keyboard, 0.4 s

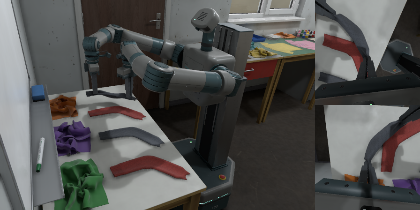R -312 609 1200, 0 100 0, 34 0 -94, 3. L -123 609 1170, 0 100 0, 61 0 80, 3. Base. Camera 1469, 2 49 87, 100 -5 0

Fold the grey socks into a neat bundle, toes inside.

R> d26 r2 s57 q1 x2 L> d26 r3 s56 x3
